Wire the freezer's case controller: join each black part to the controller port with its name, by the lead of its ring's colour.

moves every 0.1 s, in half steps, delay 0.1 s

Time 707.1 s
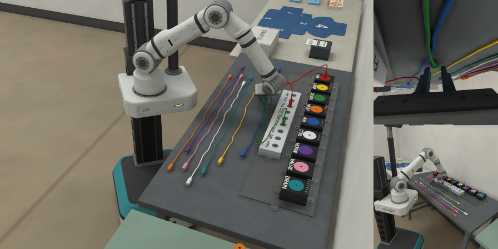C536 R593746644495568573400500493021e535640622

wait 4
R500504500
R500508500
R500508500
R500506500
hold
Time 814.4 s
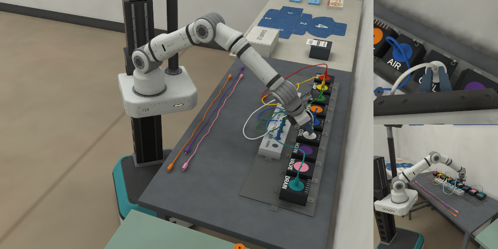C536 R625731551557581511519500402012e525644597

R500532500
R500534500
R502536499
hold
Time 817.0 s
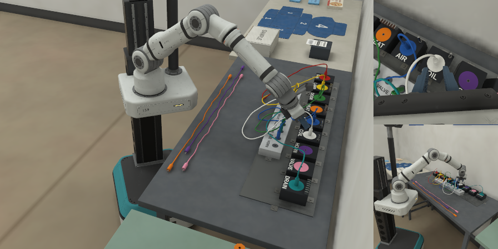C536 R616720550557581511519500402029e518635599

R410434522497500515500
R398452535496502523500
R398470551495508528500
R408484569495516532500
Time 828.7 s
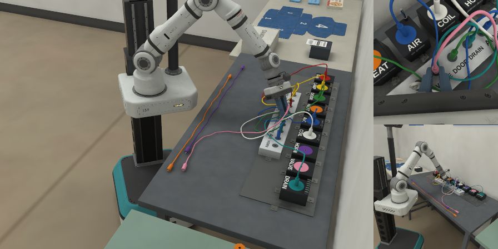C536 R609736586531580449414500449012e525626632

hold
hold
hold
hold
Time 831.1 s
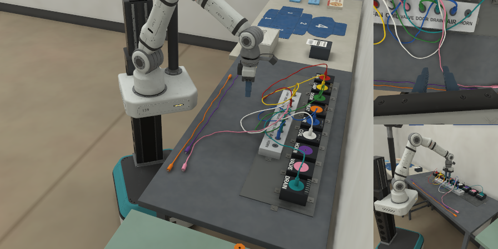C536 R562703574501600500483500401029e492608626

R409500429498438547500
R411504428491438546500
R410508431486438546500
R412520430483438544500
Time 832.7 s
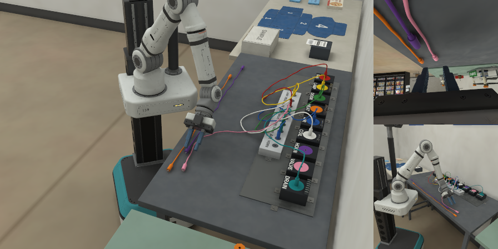C536 R507737530466557426591500459029e500620605

R501504502
hold
hold
R496502493500496500492
R490506482500494500500
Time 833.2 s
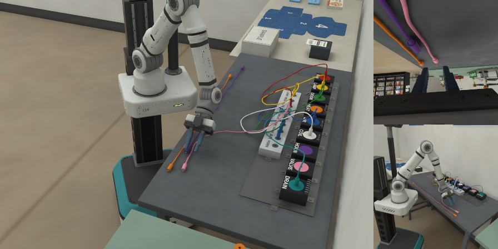C536 R507738530466558426591500459029e501621604

R485514467500490500500
R480518459499484498500
R479520457499484498500
R480522463500486500500
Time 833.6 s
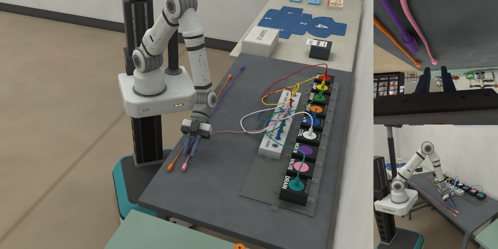C536 R504741524472557423594500466021e498622599

R487524473500490500500
R493522483
R498516492
R500510496
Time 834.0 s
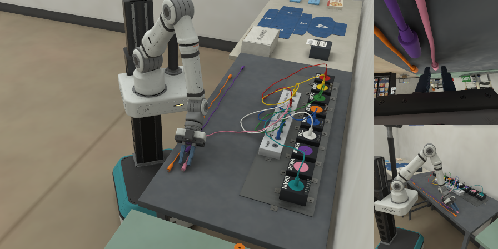C536 R501746518478557421596500473021e496626593

hold
hold
hold
R500500500500500500479
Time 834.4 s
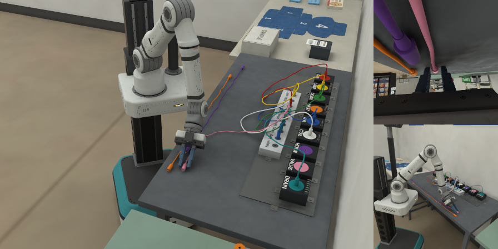C536 R501747517478557421596500473021e496627591

hold
hold
hold
hold
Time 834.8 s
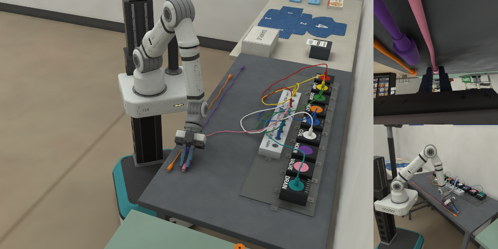C536 R501747517478557421596500473012e497627591

hold
R501490502
R501480502
R504466500503502501500
R512452498506506499500
R523440496510510497500
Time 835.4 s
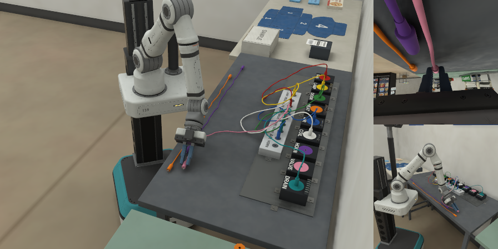C536 R502743517477558422596500472012e495624594

R531430494513514495500
R544428492519518492500
R556426490524522489500
R565424490527526487500
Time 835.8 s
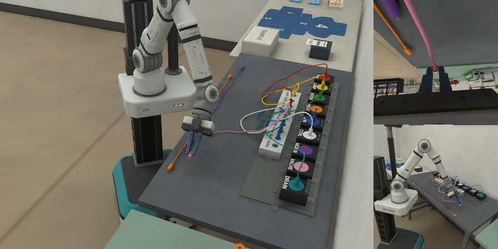C536 R508729516472566430593500463012e492617603

R570424491530528484500
R578430492534532479500
R586438490535536476500
R596454488537540471500
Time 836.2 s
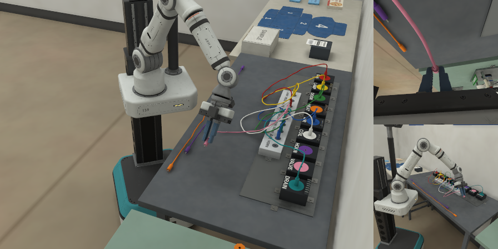C536 R523713514469582453583500444012e493617605

R604466491535542465500
R610482488534544458500
R613496486532546455500
R616504487529548452500
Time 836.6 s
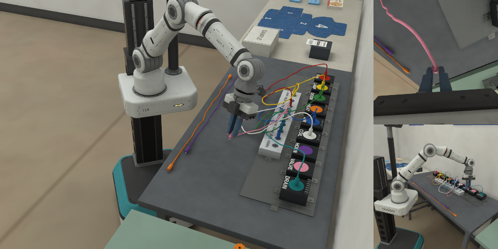C536 R545705512482597485562499422012e501628593

R619502488525548450500
R619498488521548447500
R619500485519550447500
R614506483512548448500
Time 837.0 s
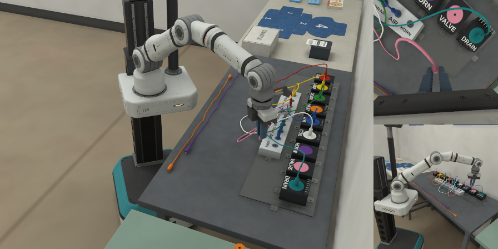C536 R570705510516599505532499405012e507642582

R608512484507544451500
R594528488503536460500
R578548489499530469500
R560568492498520480500
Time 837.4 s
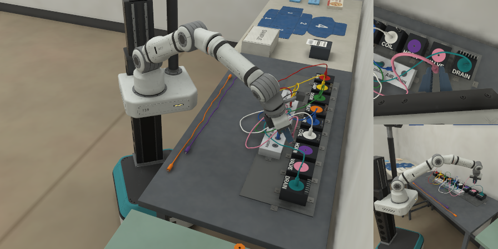C536 R593707507550587502503500400013e510646581

R543574495499512489500
R527570495
R517556498
R510536501
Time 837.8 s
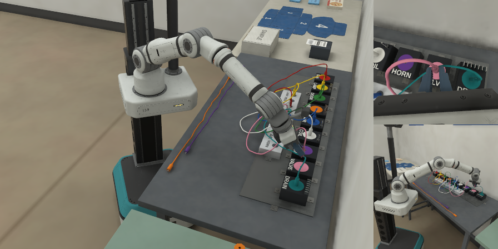C536 R603721506558581496493500400013e514652579

R505520502
R503510501
R500502500
hold
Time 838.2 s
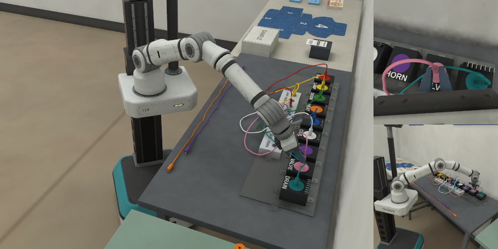C536 R605727506558581496493500400013e516655578

hold
hold
hold
hold
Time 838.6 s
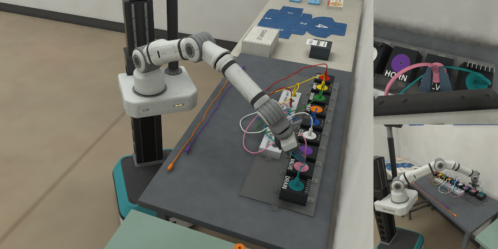C536 R605727506558581496493500400013e516655578

hold
hold
hold
R493502499
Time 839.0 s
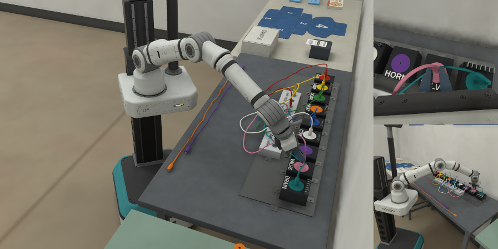C536 R605727506558581496493500400013e515655578

R488504500
R491508500
R497512499
R500514500
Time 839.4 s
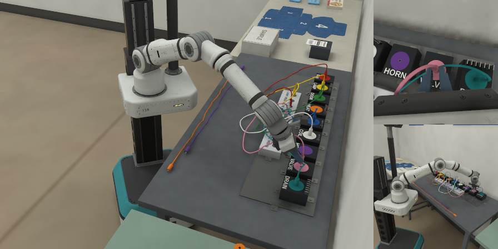C536 R603728506558581496493500400013e515654578

R500510500
R503506501
R505502502
R507500501
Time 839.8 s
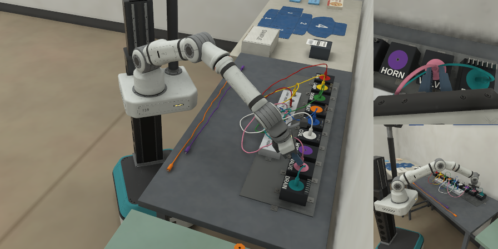C536 R604730505558581496493500400013e515656578

R507498501
hold
hold
hold
